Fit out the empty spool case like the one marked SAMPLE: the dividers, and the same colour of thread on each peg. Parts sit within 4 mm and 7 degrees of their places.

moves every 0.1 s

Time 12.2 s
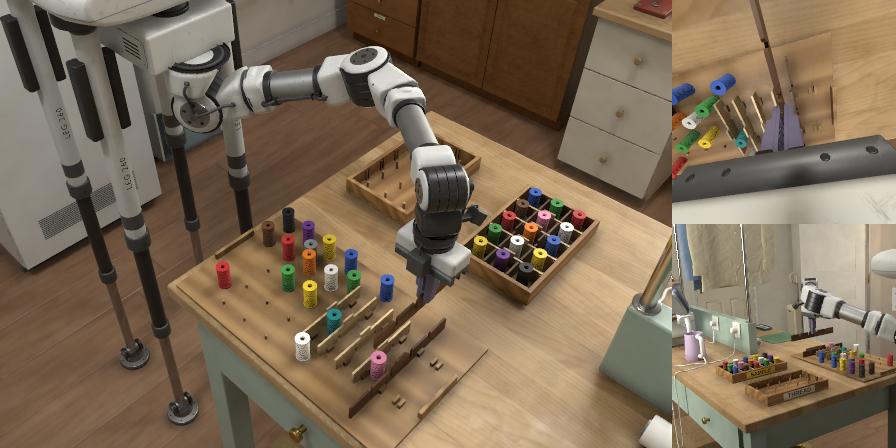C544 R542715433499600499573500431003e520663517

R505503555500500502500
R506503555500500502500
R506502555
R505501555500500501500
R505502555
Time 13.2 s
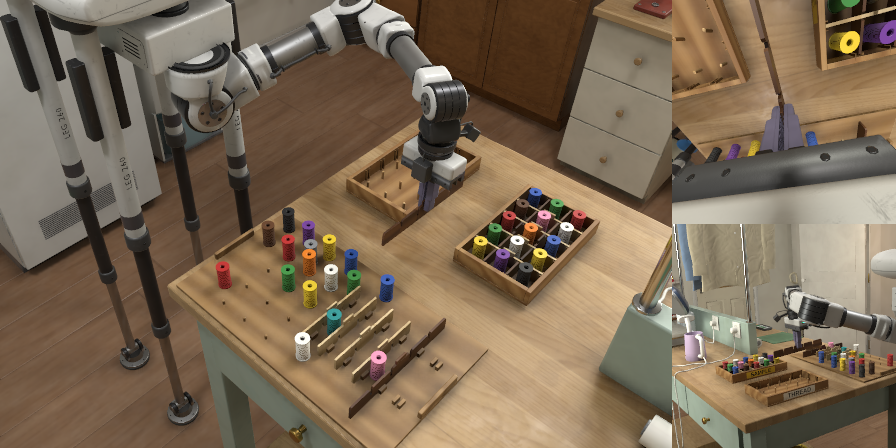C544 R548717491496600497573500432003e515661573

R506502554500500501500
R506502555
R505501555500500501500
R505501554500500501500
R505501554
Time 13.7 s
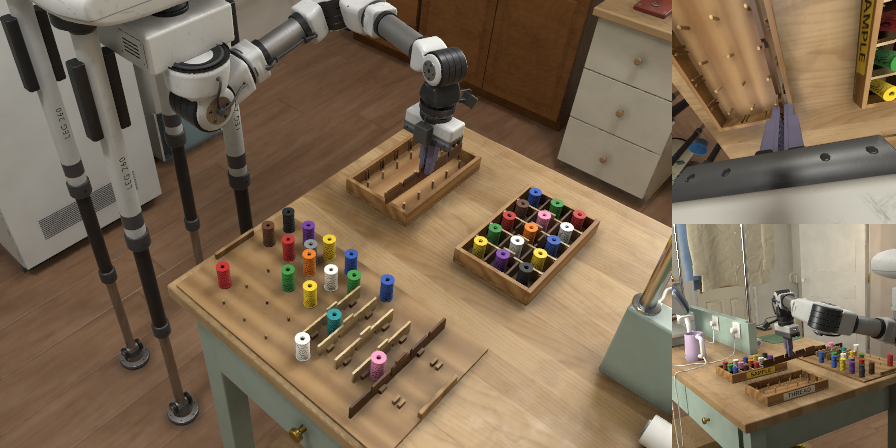C544 R551717520495600496573501432003e504664594

R505505552500500501500
R505512549
R504519537
R502522520500500500500
R501518506
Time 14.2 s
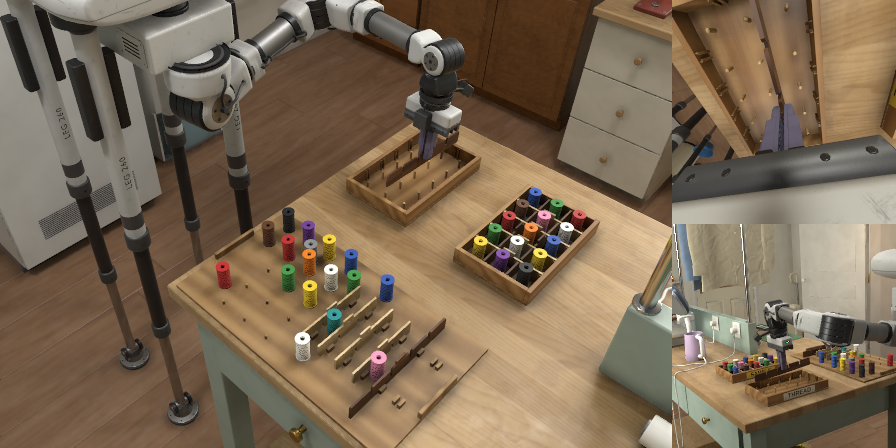C544 R553725538494600495573501432003e494670606

R500509501
hold
hold
hold
R502501499
R504503498
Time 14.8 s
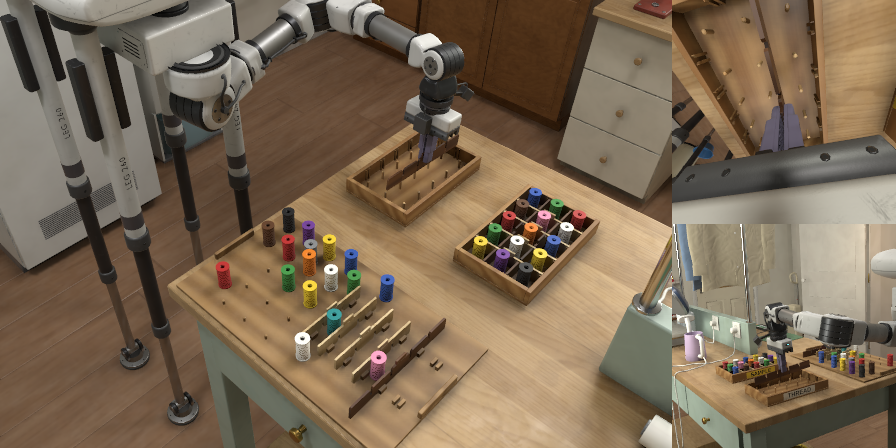C544 R553727538494600495573501432003e494671606

R503507498
R502509499
R501508501
R502508503
R502509503
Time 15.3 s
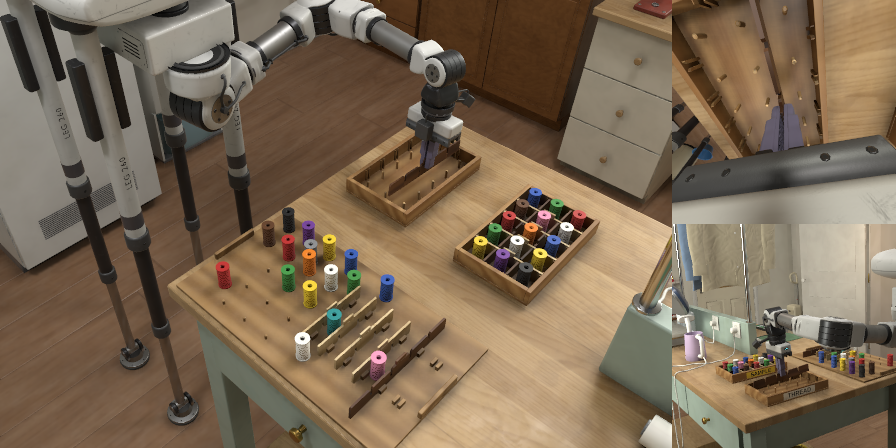C544 R555731538494600495573501432003e495673606

R501509501
R500510501
R500511500501500499500
R500512500503500497500
R500511499504500497500
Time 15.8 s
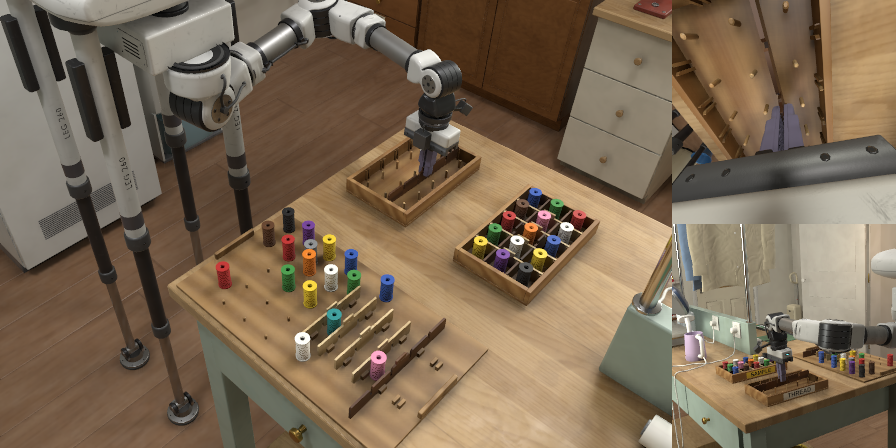C544 R554737538497600498573501432003e496675606

R500509499503500498500
R500507499
R500504500500500499500
hold
hold
R500500499500500500513
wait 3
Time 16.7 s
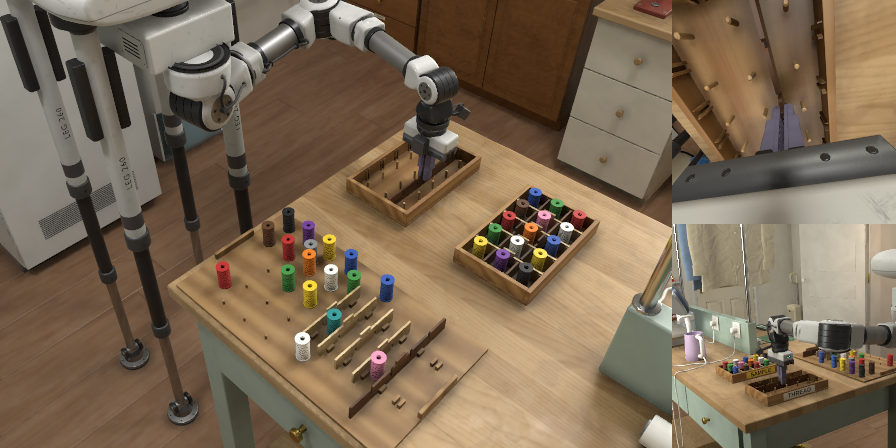C544 R554739538498600500573501432003e496675606

hold
hold
hold
hold
R500495501
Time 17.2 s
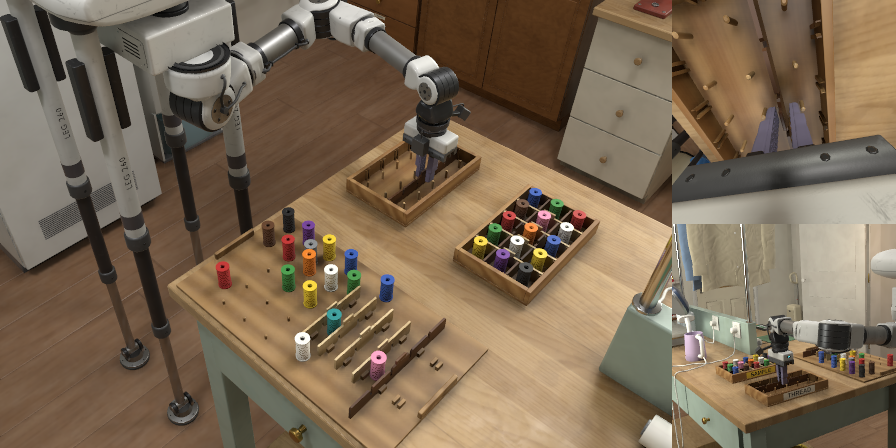C544 R554739538498600500573501432016e496675605

R500484501
R499471497
R499460492
R496464478
R493478460
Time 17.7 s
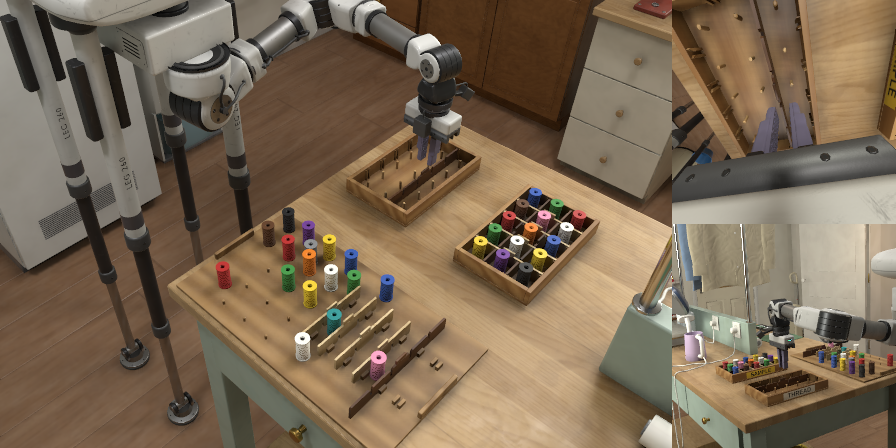C544 R553723532499600500573501432016e497668603

R491492448
R491499443
R490500443
R490500443
R490500443
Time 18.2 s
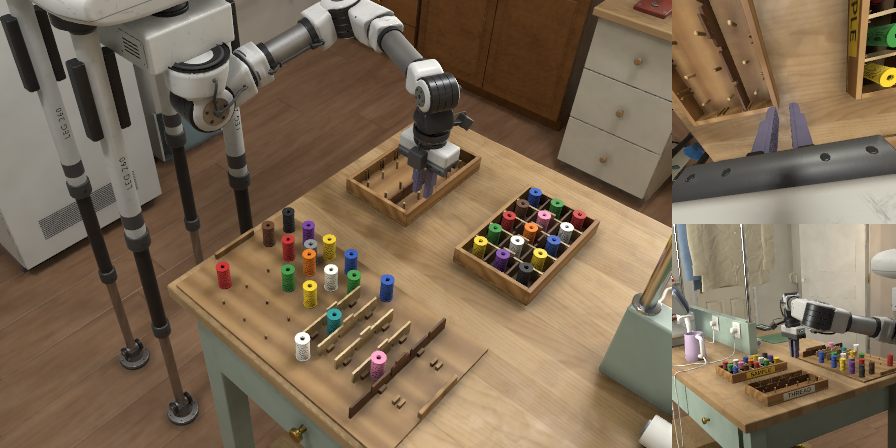C544 R548722502498600501573502432016e510664585

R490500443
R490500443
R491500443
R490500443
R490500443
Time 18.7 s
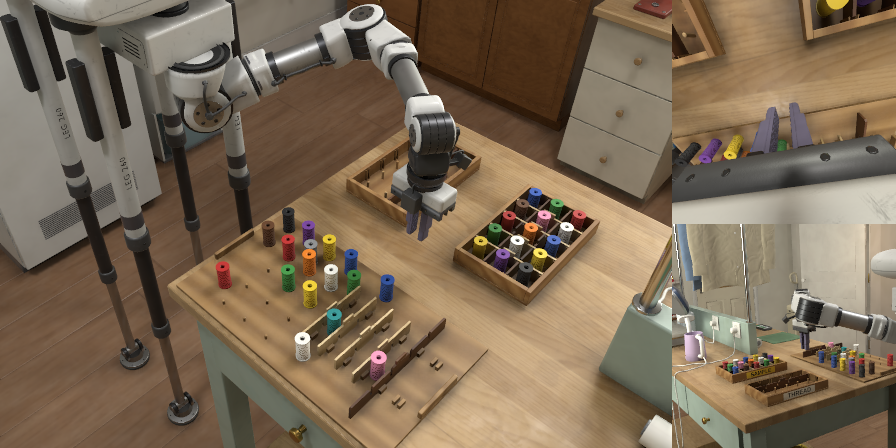C544 R542722472498600501573502432016e520663561

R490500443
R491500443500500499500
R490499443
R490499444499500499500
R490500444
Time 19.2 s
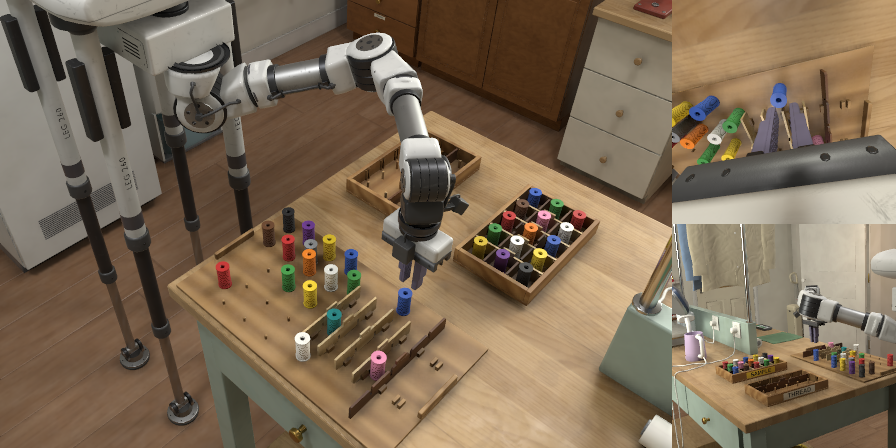C544 R537722441498600501573502432016e523664533

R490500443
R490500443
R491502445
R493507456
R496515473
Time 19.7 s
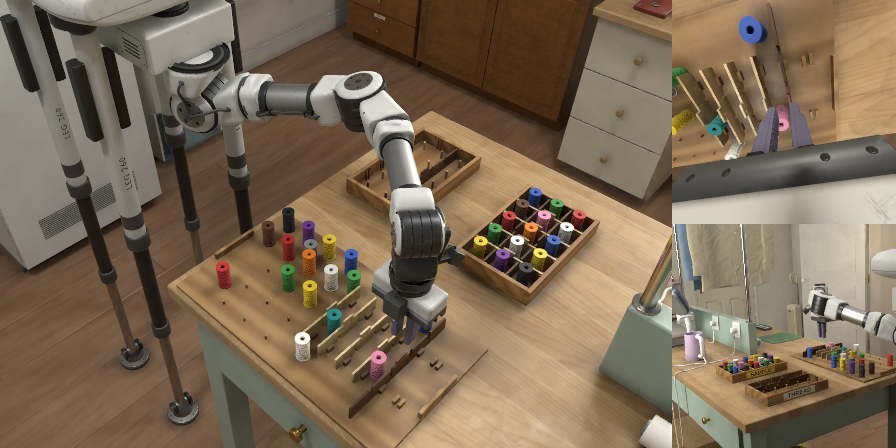C544 R532724415498600501573502432016e517668504

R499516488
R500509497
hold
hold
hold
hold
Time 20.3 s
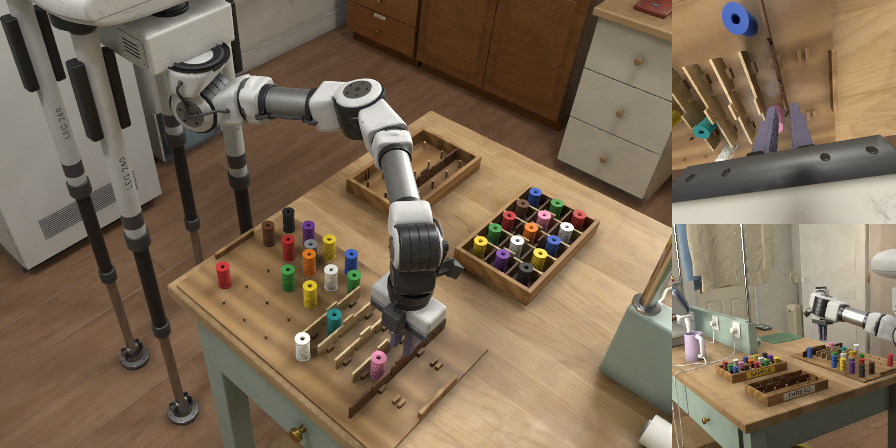C544 R532727413499600500573501432016e517670501

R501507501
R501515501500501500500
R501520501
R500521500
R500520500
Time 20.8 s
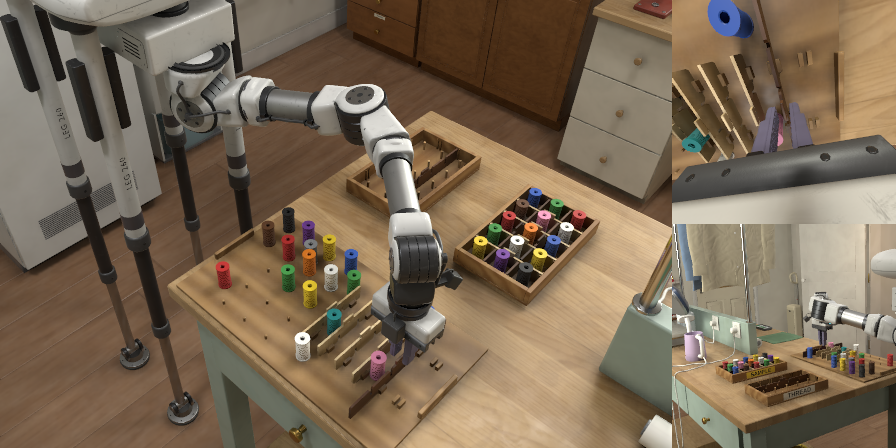C544 R532735413499600500573501431016e518674502

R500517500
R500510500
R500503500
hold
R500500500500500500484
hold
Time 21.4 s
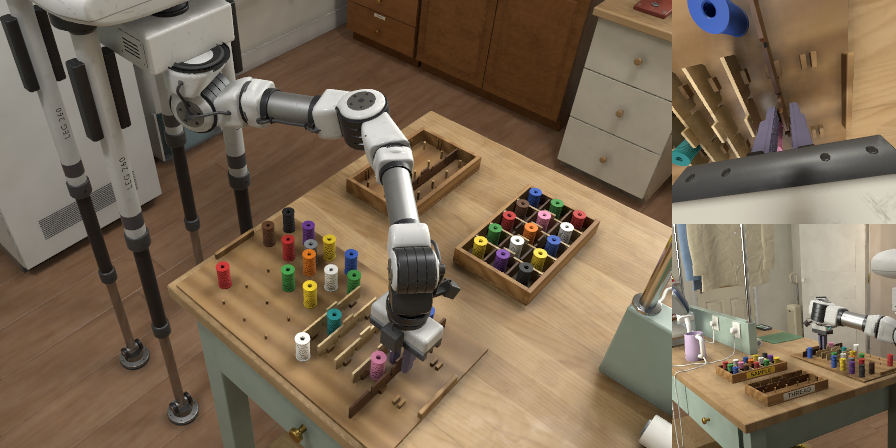C544 R532739413498600500573501431016e518676502

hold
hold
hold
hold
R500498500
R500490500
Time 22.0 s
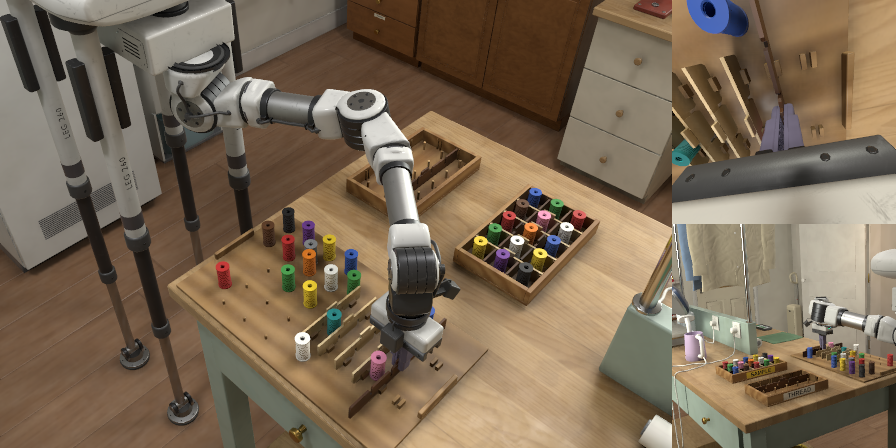C544 R532739413498600500573501431003e518676502

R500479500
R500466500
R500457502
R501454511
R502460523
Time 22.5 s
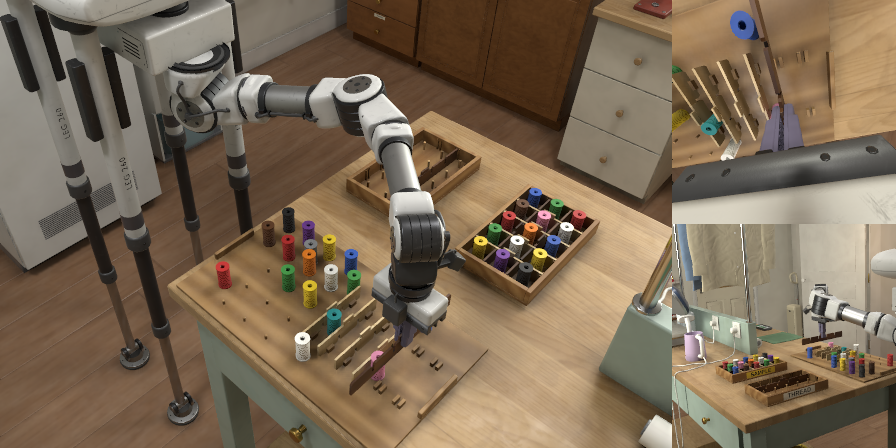C544 R532721415499600500573501431003e517667503

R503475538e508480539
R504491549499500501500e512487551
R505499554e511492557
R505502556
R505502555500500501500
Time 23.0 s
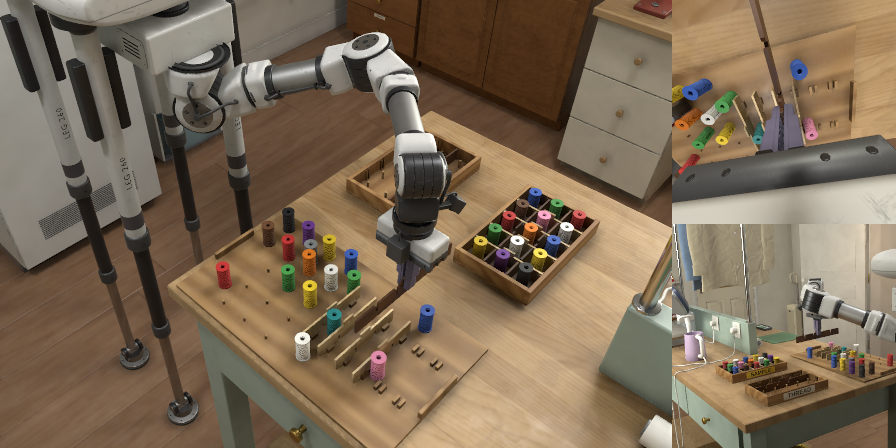C544 R535715440499600499573500431003e522661529

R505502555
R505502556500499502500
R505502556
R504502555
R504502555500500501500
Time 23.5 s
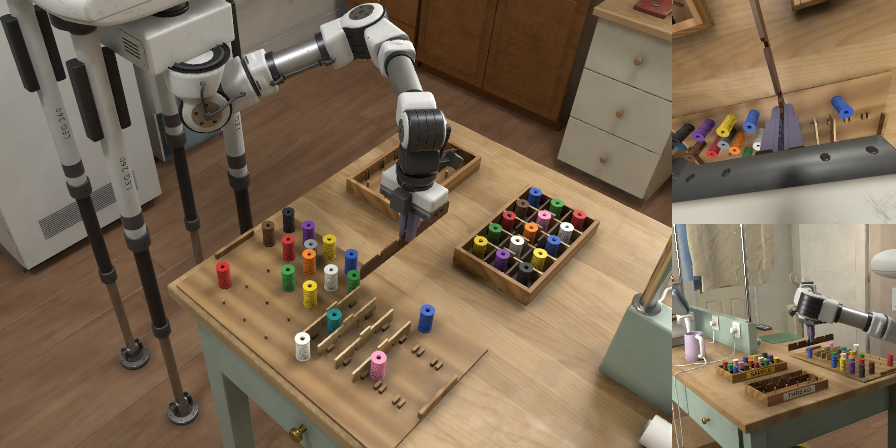C544 R537716469497600498573501432003e520660558

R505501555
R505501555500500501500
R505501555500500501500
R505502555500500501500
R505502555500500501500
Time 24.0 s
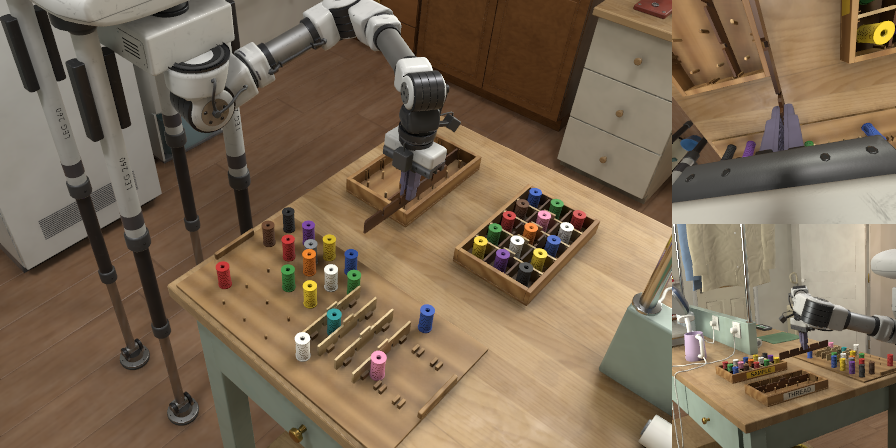C544 R540716498496600497573501432003e510663584

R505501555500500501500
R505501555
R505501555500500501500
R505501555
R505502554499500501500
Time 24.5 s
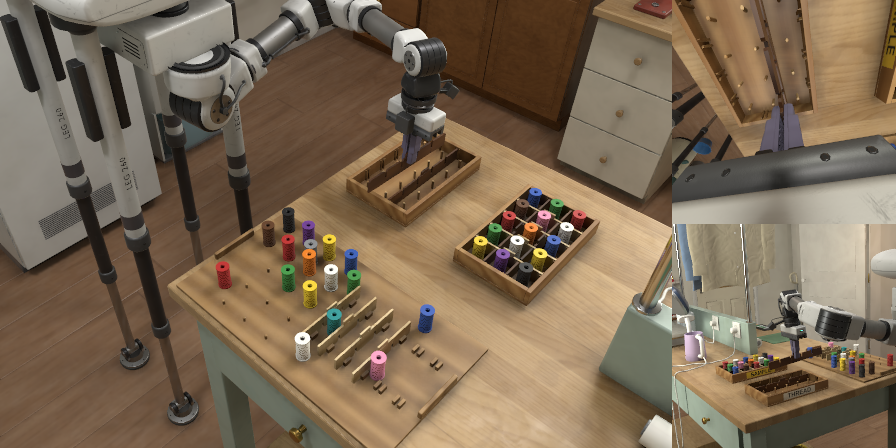C544 R543717528495600496573501432003e495667604

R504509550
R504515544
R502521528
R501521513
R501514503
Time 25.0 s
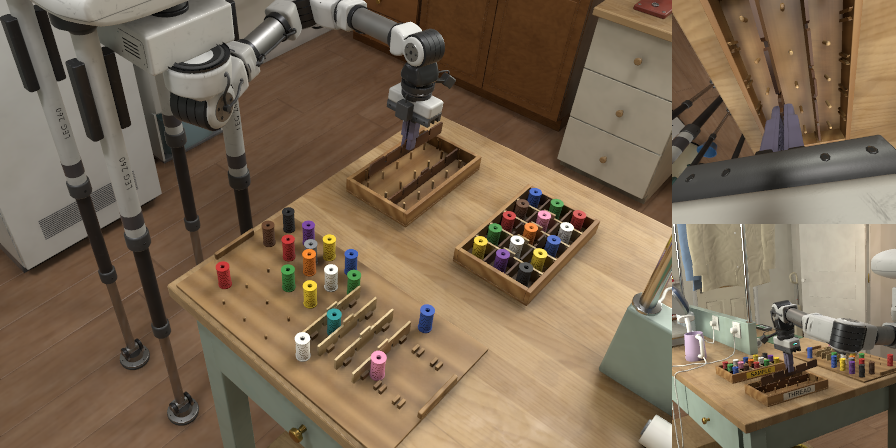C544 R544725546494600495573501432003e485674613

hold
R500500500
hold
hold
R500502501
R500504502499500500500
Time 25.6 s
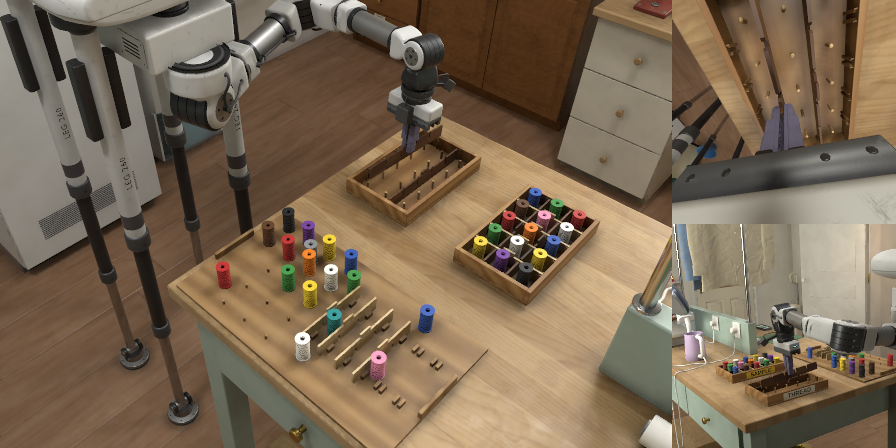C544 R545726546495600495573501432003e485674614

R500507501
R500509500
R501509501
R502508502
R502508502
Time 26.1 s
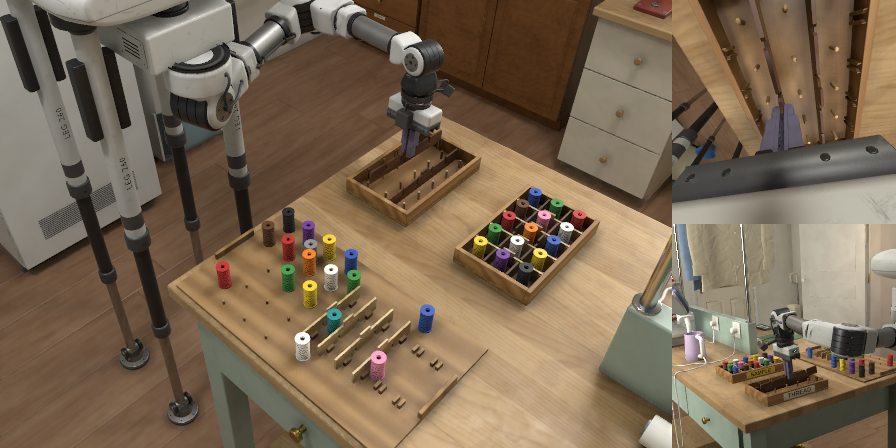C544 R545730547494600494573500432003e485677614

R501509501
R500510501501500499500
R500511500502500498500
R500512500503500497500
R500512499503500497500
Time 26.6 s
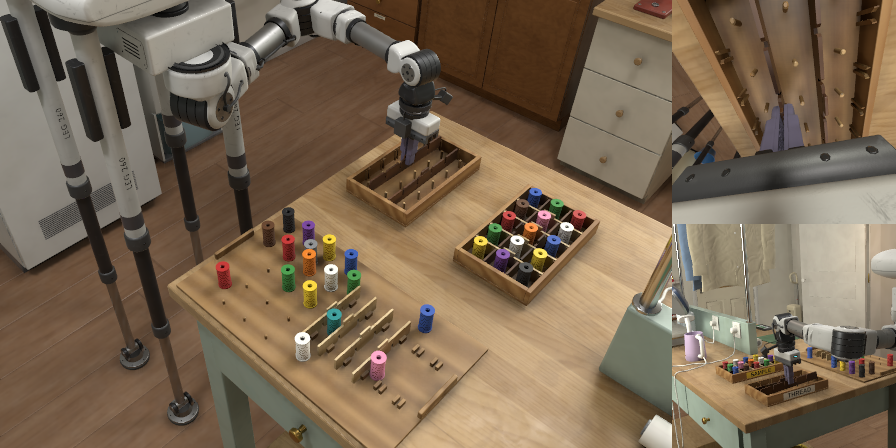C544 R545736547497600497573500432003e485678614

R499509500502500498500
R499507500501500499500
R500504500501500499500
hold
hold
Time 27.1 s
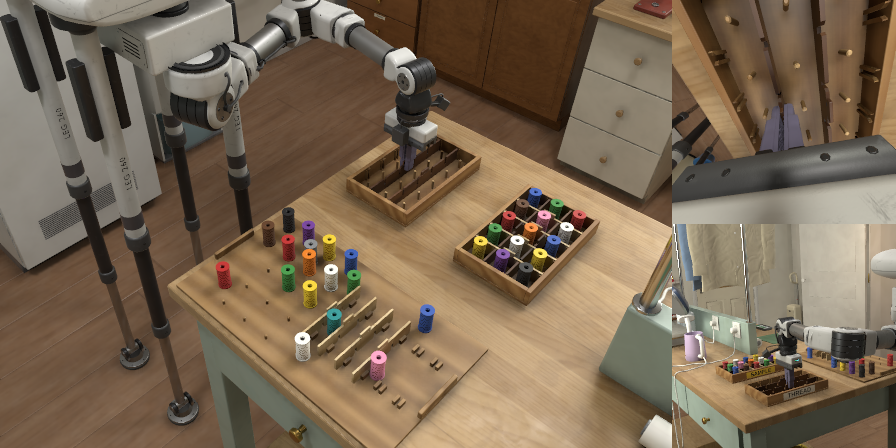C544 R545739547500600500573500432003e485679614

hold
R500499500500500500513
hold
R500500500
hold
hold
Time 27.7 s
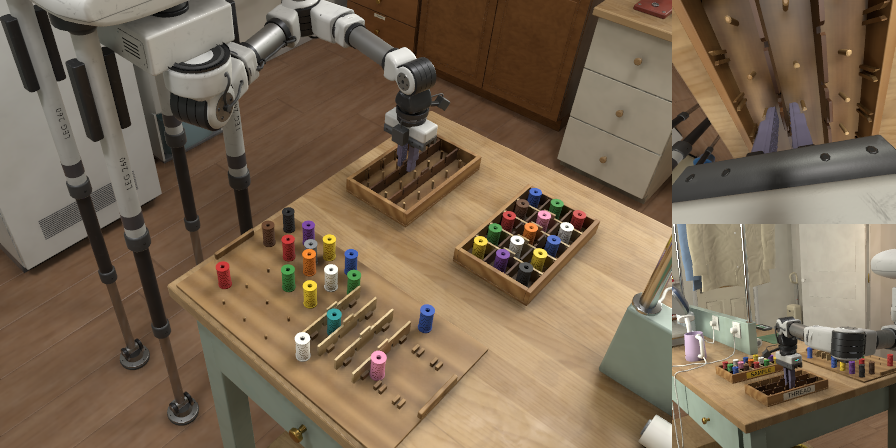C544 R545739547500600500573500432016e485679614

hold
R500495500
R500486500
R500473498
R499462495
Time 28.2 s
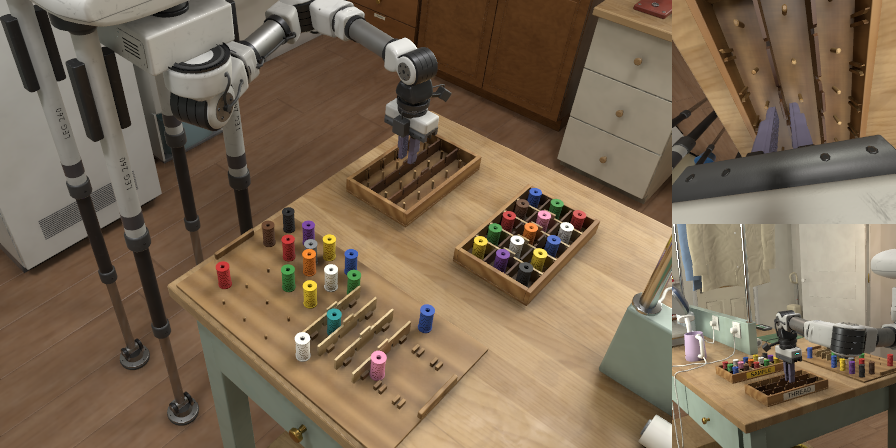C544 R545731546500600500573500432016e485676614

R497464483
R495476466
R493489452
R492497447
R492500446
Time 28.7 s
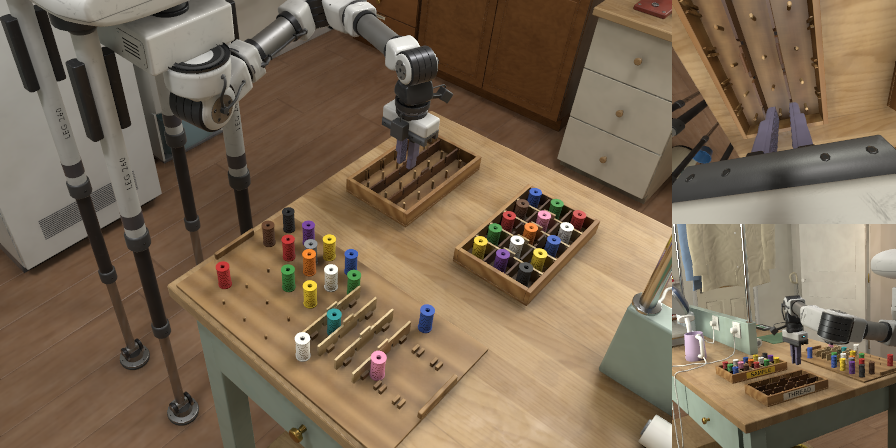C544 R541722526500600500573500432016e495668605

R492500447
R492500447
R492500446
R492500446
R491500446
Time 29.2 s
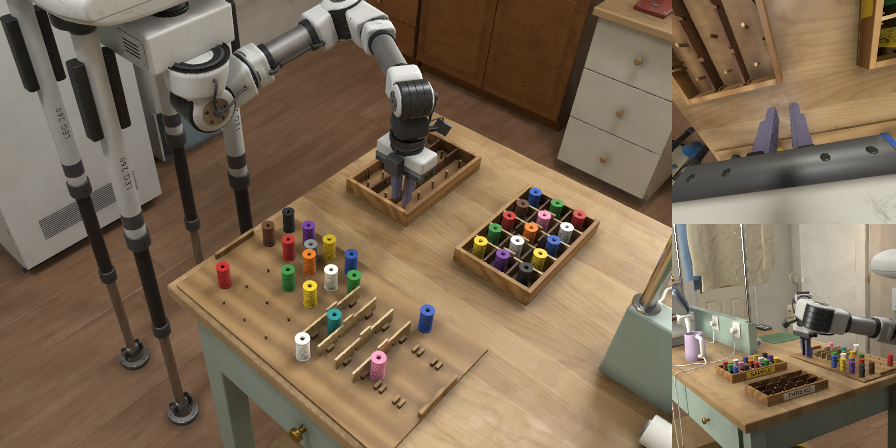C544 R537722497499600500573501432016e510665585

R491500447
R492500447
R492500447
R492500446
R492500446
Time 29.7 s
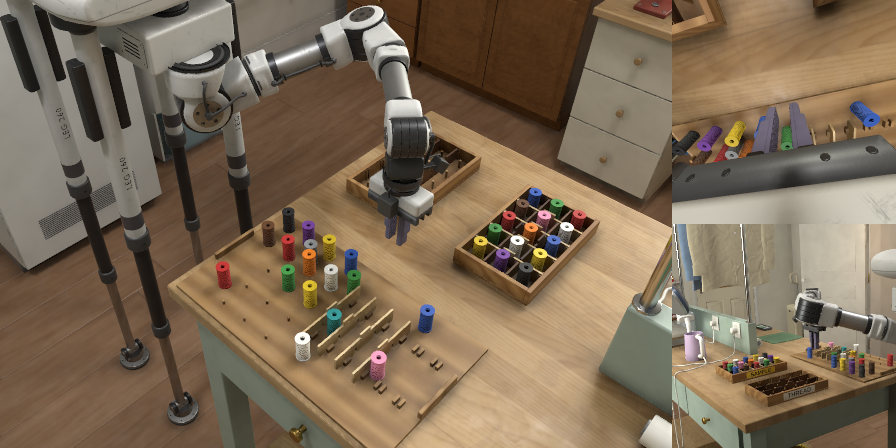C544 R532722469499600500573501432016e521664560

R492499446
R492500447500499500500
R492500447
R492500447
R492499447
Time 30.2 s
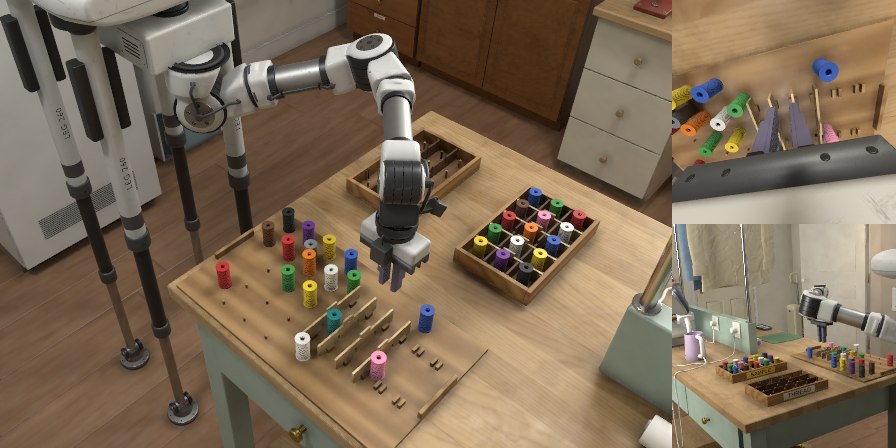C544 R528722440498600501574502432016e523664532

R492500448
R492503449
R494508459
R497515476
R500515491
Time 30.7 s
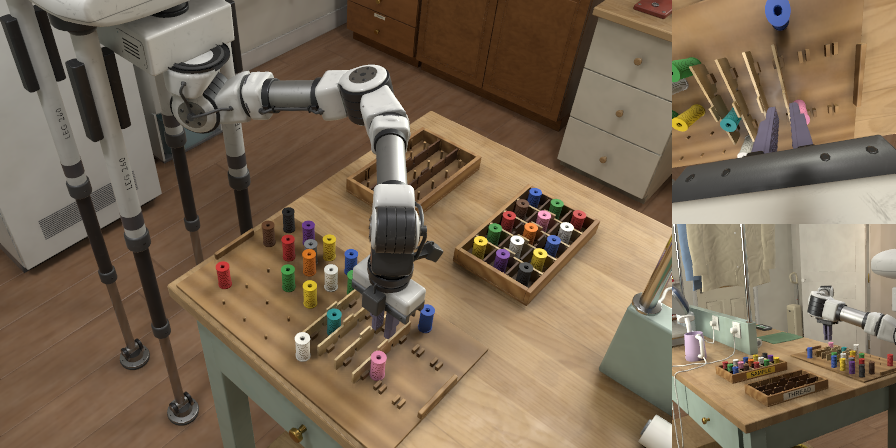C544 R525726420498600501574502432016e520668510

R500508498
hold
R500500500
hold
R501504500499501500500
R501511501
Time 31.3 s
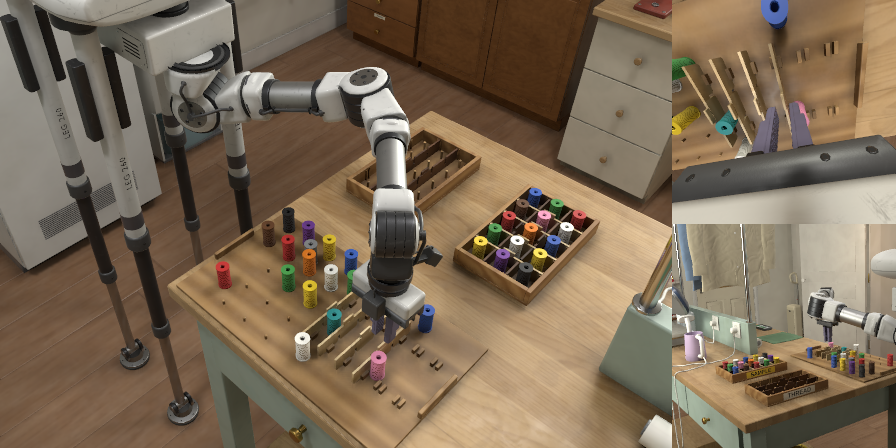C544 R525728420499600500573501432016e520669510

R501517501
R500520501
R500520501
R500519500
R500514500
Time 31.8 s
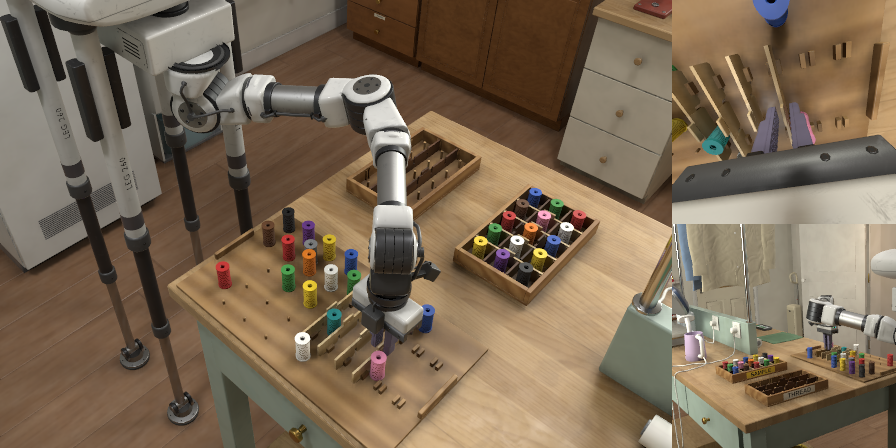C544 R525738420499600500573501432016e521674510

hold
R500501500
R500499500500500500484
hold
hold
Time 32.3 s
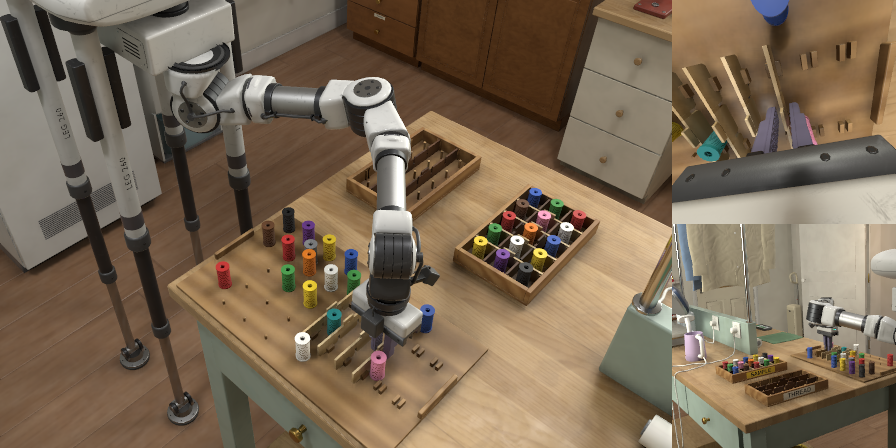C544 R525739420499600500573501432010e521675510

hold
hold
hold
R500498500
R500490500
R500478500
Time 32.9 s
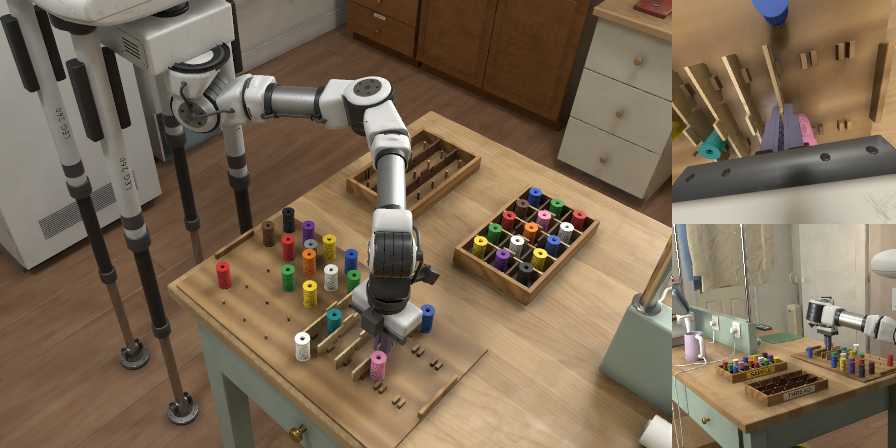C544 R525738420499600500573501432003e521674510

R501464500
R501454503500499500500
R503454513500496500500
R507462527500491500500
R511478541500487499500
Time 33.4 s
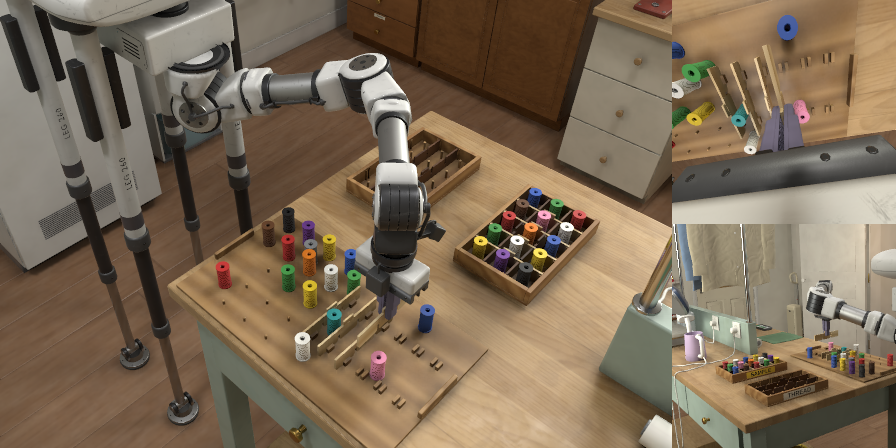C544 R527717426499600499577500436003e520663516

R514492551500483499500e505485551
R515500555500482500500e503489555
R515502555499482500500e501494556
R515503555499482500500e502507554
R515502555500481500500e500511553
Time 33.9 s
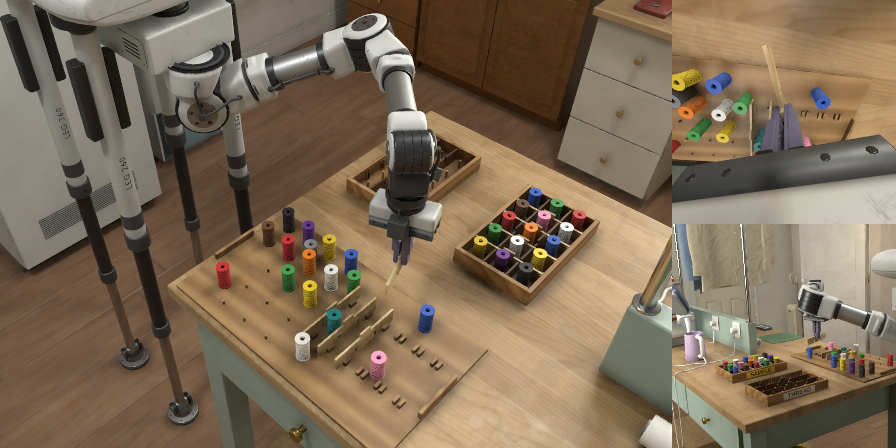C544 R534715454501600498593498464003e522660544

R515502556500481501500
R516501556500482500500
R515501556500482500500
R515501555499481500500
R515502555499481500500
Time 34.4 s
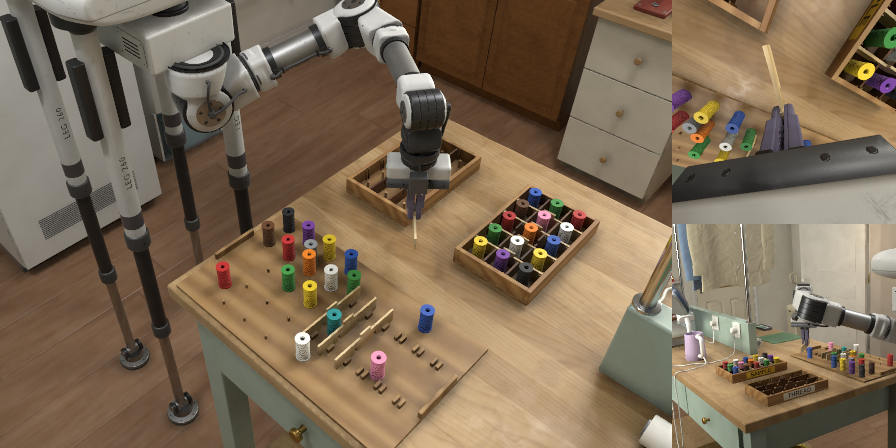C544 R543716484502600497600498498003e516661572

R516502555499482500500
R515501555500482500500
R515501556500482500500
R515501556499482500500
R515502556499481500500
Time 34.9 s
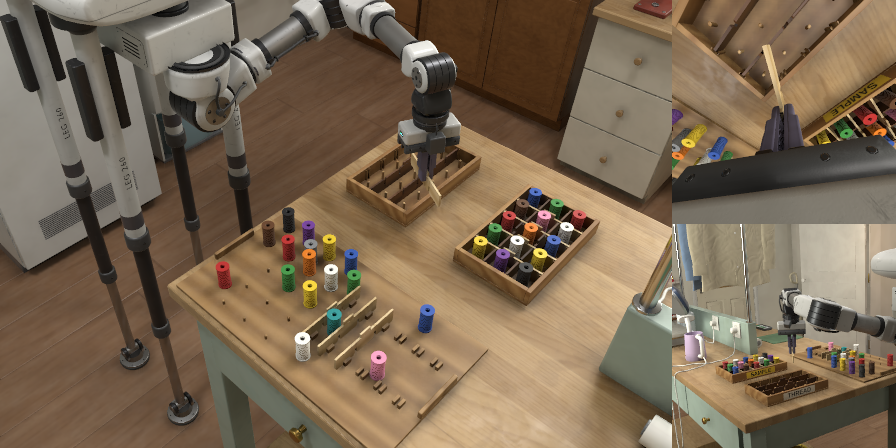C544 R551716513503600496595498531003e503662593

R516502555499481500500
R516501555499482500500
R515501556499482500500
R515502555499482500500
R514508552499483500500
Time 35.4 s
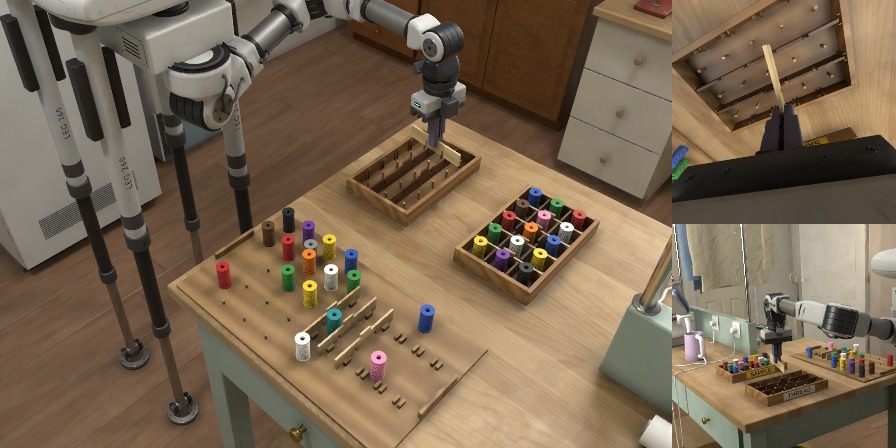C544 R559717542505600495579500562003e490664607

R513515546499485500500
R508520530500490500500
R503522513500495500500
R501514503
hold
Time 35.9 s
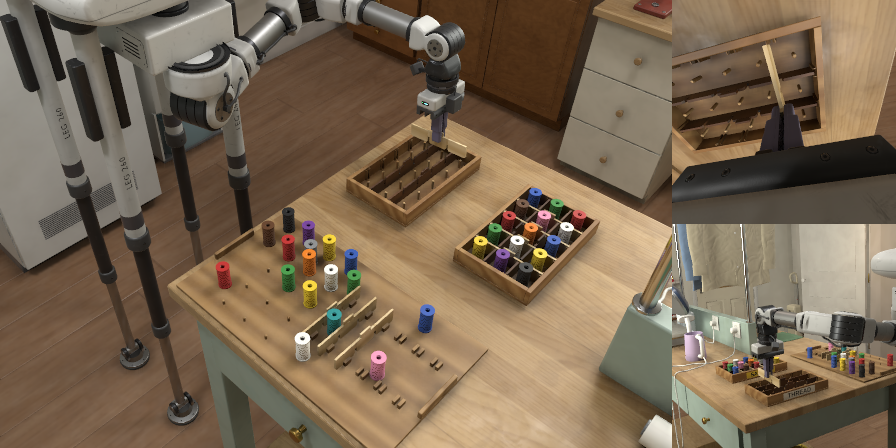C544 R563726556505600494568501573003e486668611

R500500500
hold
hold
R500503500500500499500
R500506500
R500508500
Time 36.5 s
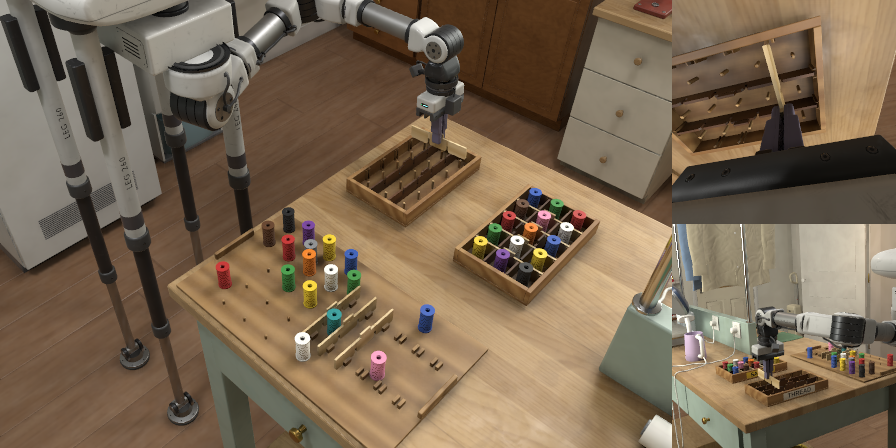C544 R563728556506600494568500573003e486669612

R500509500
R498509501
R497507503
R498507503
R499507501501500501500
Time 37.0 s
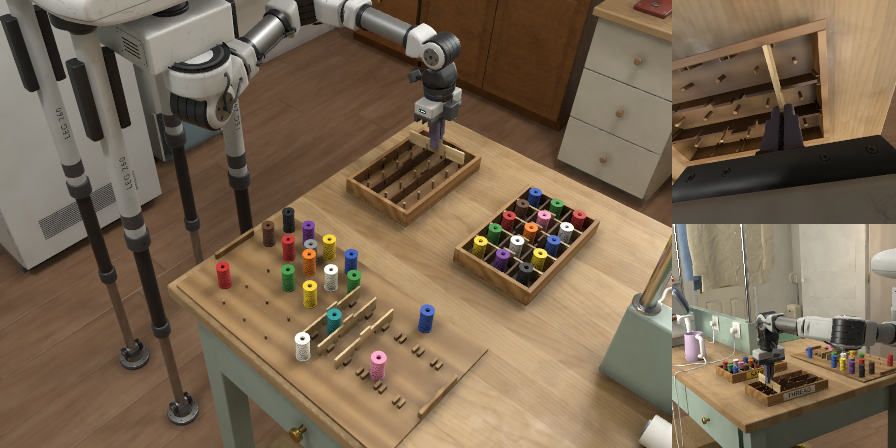C544 R562732557507600494568500573003e485671613

R500509500502500503500
R501510500503500504500
R501512500503500504500
R501511499503500503500
R500509499
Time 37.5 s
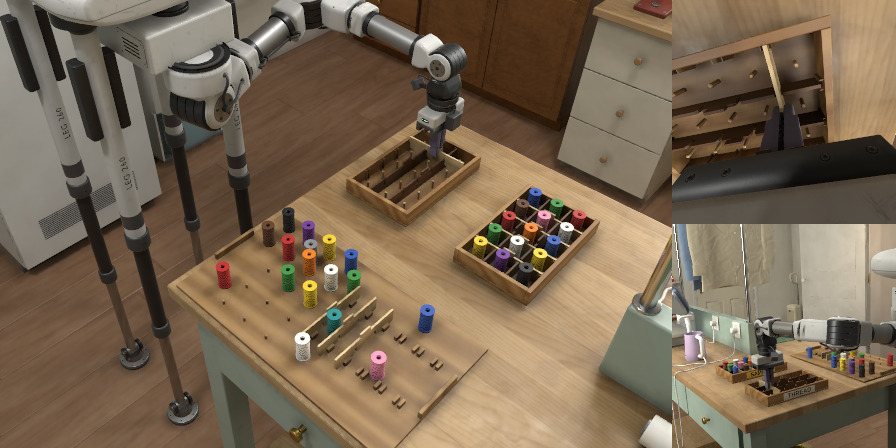C544 R562737557500600499568501573003e490672610

R500506500
R500503500
hold
hold
R500500500500500500513
hold
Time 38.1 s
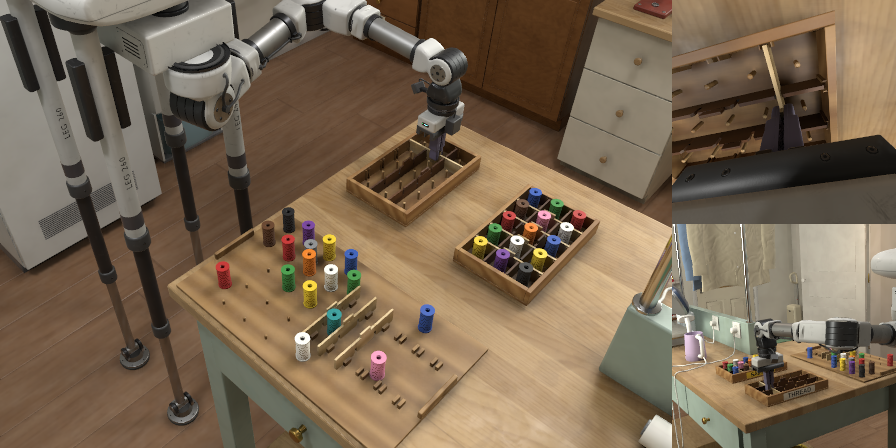C544 R562739556500600499568500573003e490673610

hold
hold
hold
hold
R500495500
R500484500
